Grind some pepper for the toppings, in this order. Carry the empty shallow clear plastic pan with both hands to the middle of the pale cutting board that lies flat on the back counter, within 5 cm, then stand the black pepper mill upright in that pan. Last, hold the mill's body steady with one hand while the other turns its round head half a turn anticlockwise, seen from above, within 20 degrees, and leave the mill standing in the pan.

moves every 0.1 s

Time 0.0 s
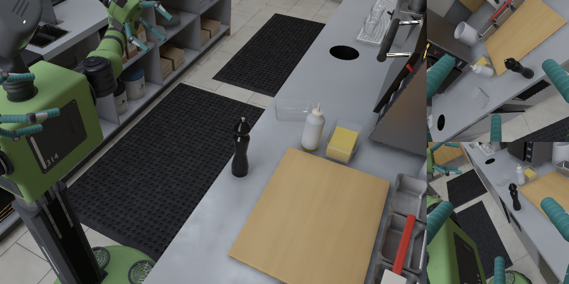C543 R426606389570529566572475435102e397645311 L470619479577550460442527423102e430641550

hold
R500502500 L500502500
R500506500e500506500 L500506500e500506500
R500513500e500513500 L500513500e500513500
R500520500e500520500 L500520500e500520500
R500526500e499526500 L500527500e500526500
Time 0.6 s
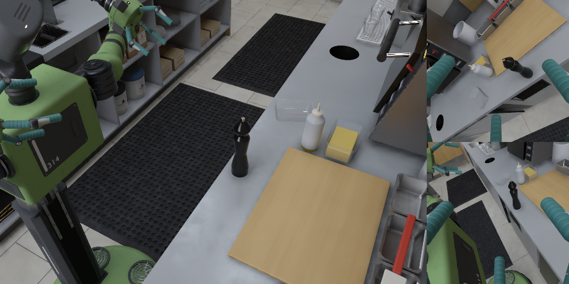C543 R425609389570529566572475435102e397649311 L470622479577550460442527423102e430645550

R500529500e499528499 L500529500e501529500
R500528500e499528500 L500529500e501528500
R500523500e500523500 L500523500e500523500
R500521500e500522500 L500521500e500521500
R500524500e500524500 L500524500e500524500
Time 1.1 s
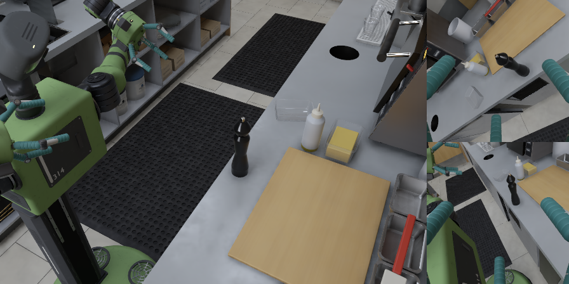C543 R425622389570529566572475435102e397661311 L470635479577550460442527423102e430657550

R500526500e500526500 L500526500e500526500
R500528500e500528500 L501527500e500528500
R500526500e500526500 L501526500e500526500
R500526500e500526500 L500526501e500527500
R500525500e500525500 L499526500e500526500
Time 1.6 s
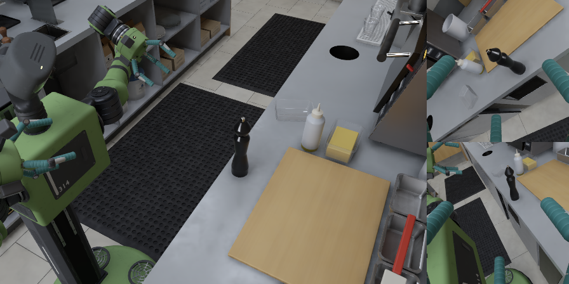C543 R425633389570529566572475435102e397673311 L471646479577550460442527423102e430669550

R500527500e500527500 L499527500e500527500
R500527500e500527500 L500527500e499526499
R500525500e501525500 L500525500e500525500
R500520500e501520501 L501520500e500520500
R500513500e502513501 L500513500e500514500
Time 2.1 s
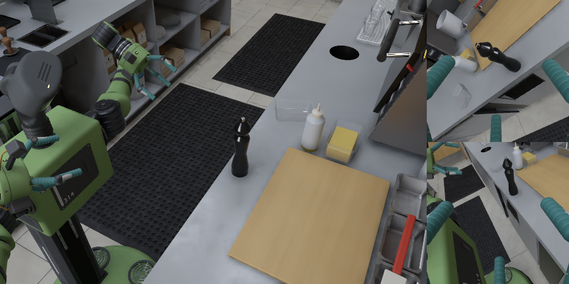C543 R425645389570529566572475435102e397685311 L470658479577550460442527423102e430681550

hold
hold
hold
R500501500
hold
hold
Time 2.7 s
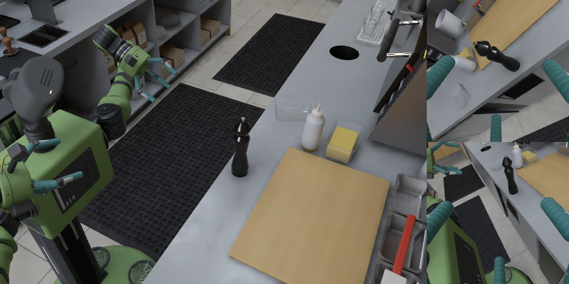C543 R425647389570529566572475435102e397686311 L470660479577550460442527423102e430682550

L511504499502500502497
L523509497504501505495
L539514494508502508500
L551518492510502510500
L558520490512503512500
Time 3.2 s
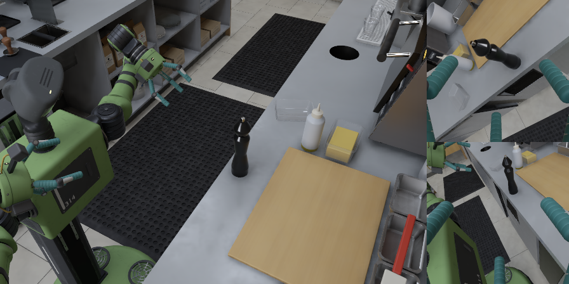C543 R425647389570529566572475435102e397686311 L482664477571559463438528426097e437679549

L559521490512503512497e552490484
L551518492510502510500e540489485
L543516494508501508500e517480489
L537513495507501507500e496468494
L536511495507501507500e493459491
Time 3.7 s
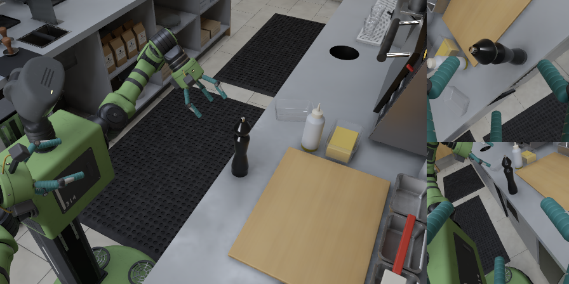C543 R426647389570529566572475435102e397686311 L505672474559576471431528433094e450670543

L540512493508502507500
L538512493507502507497
L532510494506502505500
L519505496503501503497
L508501498
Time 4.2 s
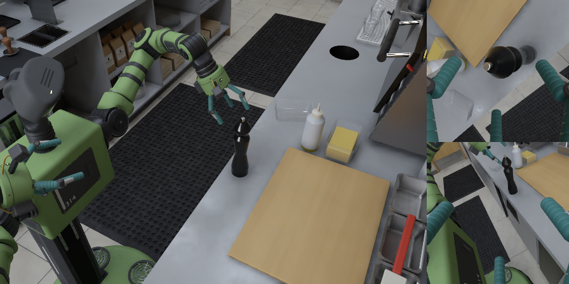C543 R426647389570529566572475435102e397686311 L520678472549584478427527437091e452655536

hold
hold
L500499500500500499500
hold
hold
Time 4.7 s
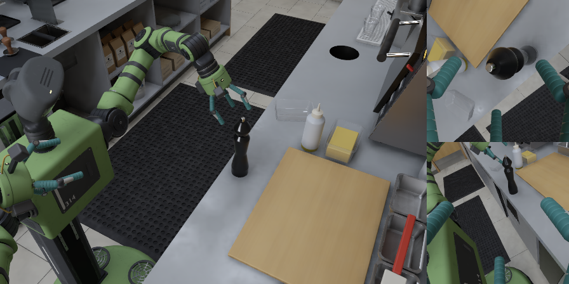C543 R426647389570529566572475435102e397686311 L520677471550584478427527437091e452654536

hold
L503510499
L508520498500500500493
L514532496
L517534495500500500490
L515530495
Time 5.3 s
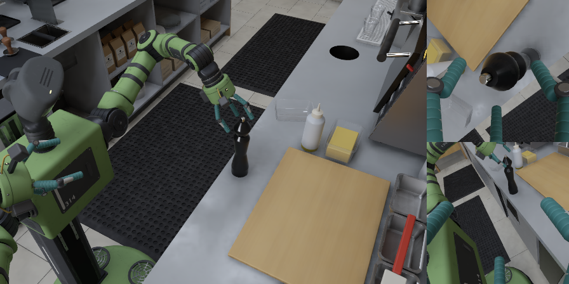C543 R426647389570529566572475435102e397686311 L524686470550584478427527437080e455658536

L511521495
L506511497
hold
hold
hold
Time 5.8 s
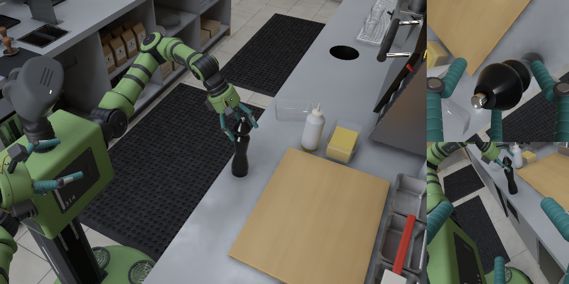C543 R425647389570529566572475435102e397686311 L527692469550584478427527438080e457659536

L500500500500500500460
L500500500500500500460
L500500500500500500460
L500500500500500500460
L500500500500500500490
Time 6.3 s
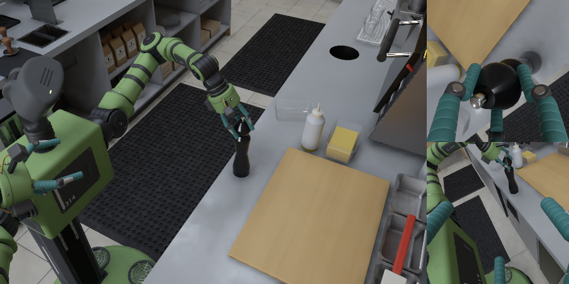C543 R425647389570529566572475435102e397686311 L527692469550584478427527438050e457659536

L501500500500500500490
L501499500500500500490
L503491500
L506481499
L518471497
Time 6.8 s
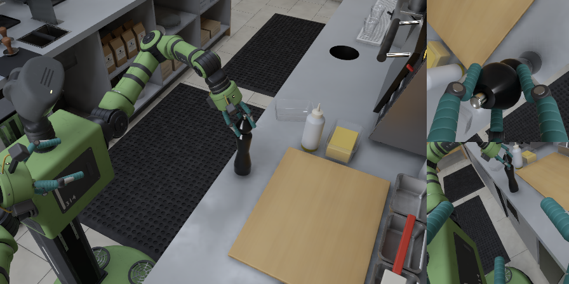C543 R426647389570529566572475435102e397686311 L529689469549584478427527438050e457657534

L530468494500499499500
L545476491
L554487489500498499500
L559497490
L559499490500498499500
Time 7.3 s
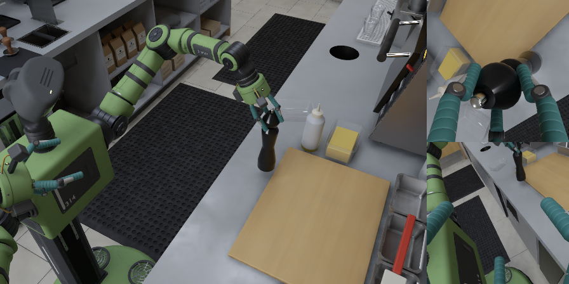C543 R426647389570529565572475435102e397686311 L551681465549585480428527436050e465645520

L559499490
L558498490500498498500
L556498491
L553499492500498498500
L546504493
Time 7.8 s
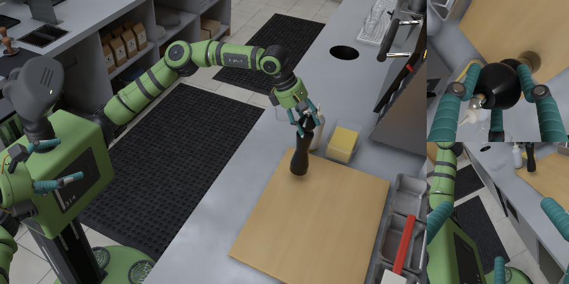C543 R426647389570529565572475435102e397686311 L576681460550584480429527435049e481646497

L538511494
L525516497500499499500
L513517499500499499500
L504511501
L499505502
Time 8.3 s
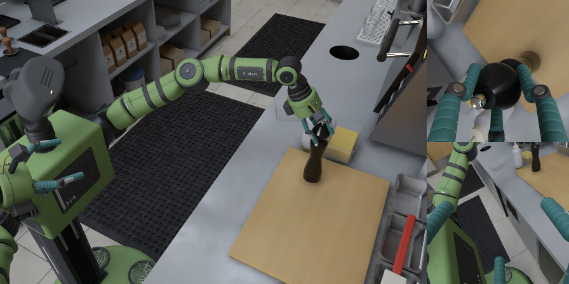C543 R426647389570529566572475435102e397686311 L585688459551584481430527434049e489654486

hold
hold
hold
L500499500
L500500500
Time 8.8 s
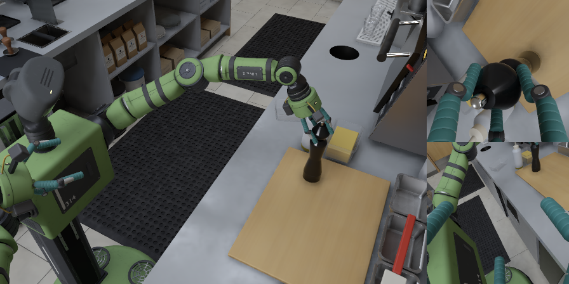C543 R426647389570529566572475435102e397686311 L585688459551584481430527434049e489654486

L499503500
L499505500
L499506501
L500499500
hold
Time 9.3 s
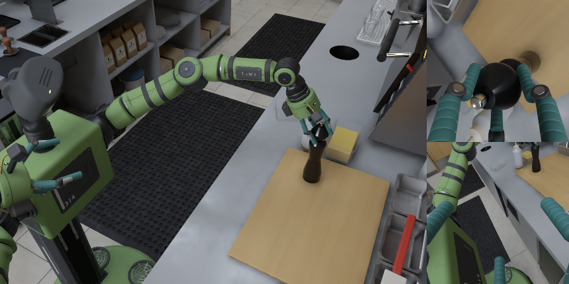C543 R425647389570529566572475435102e397686311 L585689459551584481430527434049e489654487

hold
hold
hold
hold
L500500501500500500528
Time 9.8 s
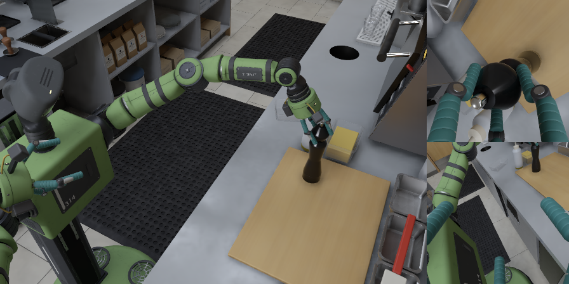C543 R426647389570529566572475435102e397686311 L585689459551584481430527434050e489654487

hold
L500500500500500500500
hold
L500500500
hold
hold
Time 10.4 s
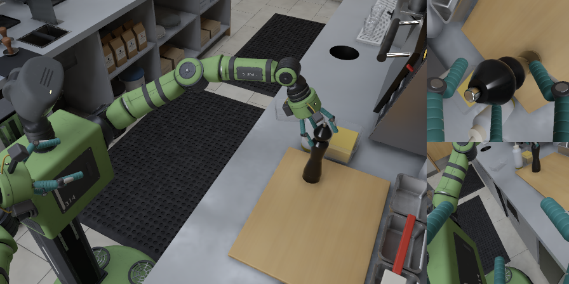C543 R426647389570529566572475435102e397686311 L585689459551584481430527434078e489654487

L496493502
L491484503
L483472507
L476463512500500500497
L470472524502500499500
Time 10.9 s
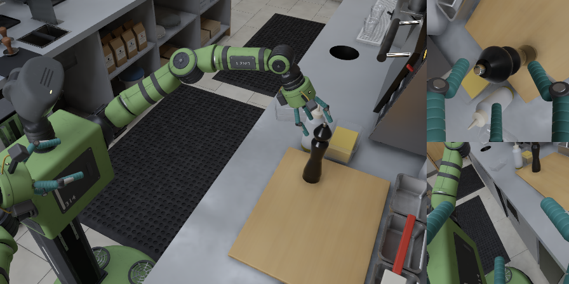C543 R426647389570529566572475435102e397686311 L580681461551584481430527434075e485649491

L467492536503501497497
L466514544504501496500
L468523547504501496500
L468526546505501497500e469518558
L469527545505501497495
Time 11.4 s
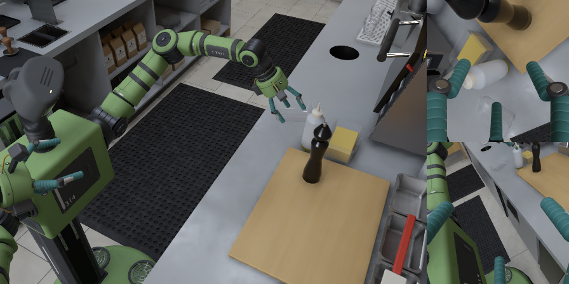C543 R426647389569529566572475435102e397686311 L565684480556581485432536436072e470647517

L470526542505502497500
L472524541505501497500e477543545
L475521537504501497497e484556539
L482517528503500498500e492558528
L488513521503500499500e497546516
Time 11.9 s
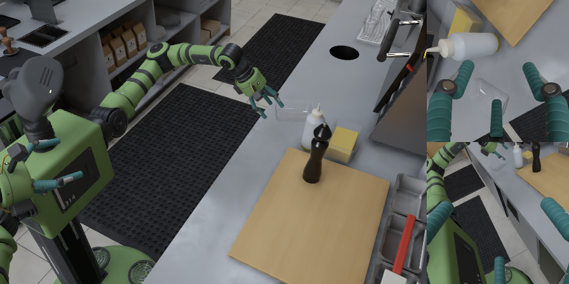C543 R425647389569529566572475435102e397686311 L553694498561578489433544440064e461669537

L492510516503500500500e494522509
L492509516504500500500e487503508
L491509517e480488508
L490512522503500500496e475481508
L492520534505501501500
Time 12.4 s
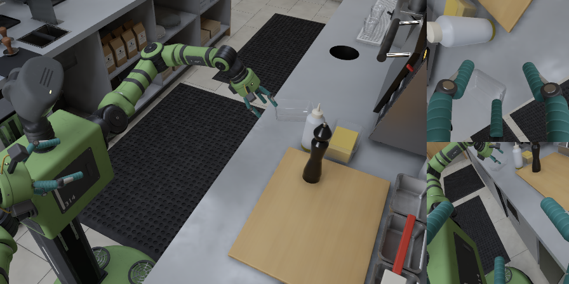C543 R425647389570529566572475435102e397686311 L549699506562578492433547443061e454672541

L498527544507502502491
L510531548509502503500
L523530544510502505497
L531525534510502506500
L535520525509502506500
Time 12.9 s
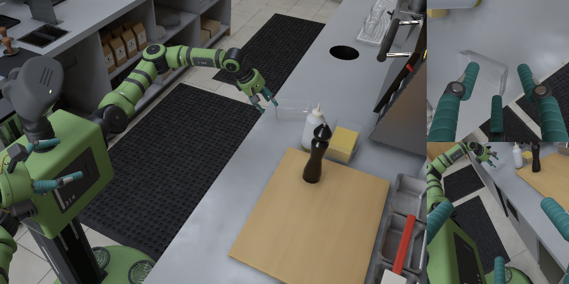C543 R425647389570529566572475435102e397686311 L556711525557582501428550452052e455673541

L534516520507501506497e550567477
L533516518506500506500e556571463
L532515514505500507500e553552453
L528512508505500506500
L521507504505500504500
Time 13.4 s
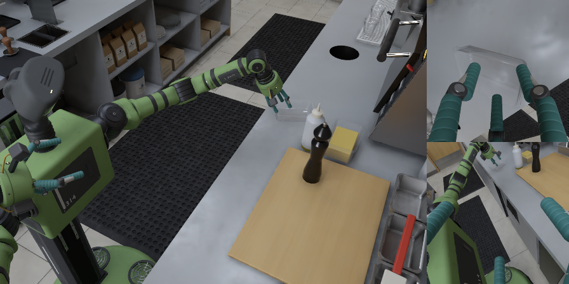C543 R426647389570529566572475435102e397686311 L571718532548587507422546458049e478696526

L511503502503500502500
hold
hold
L500500501
hold
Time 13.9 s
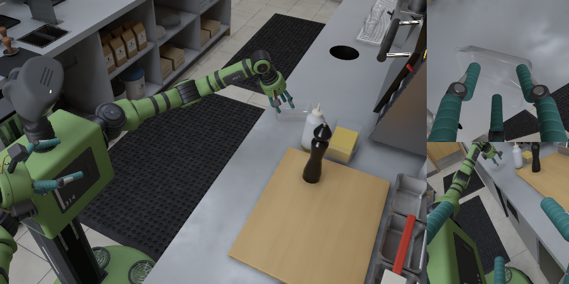C543 R426647389570529566572475435102e397686311 L572718532547588508422546459049e481696522

L500501500
L500507500
L501516501500500500493
L502524501
L502528501500501500484
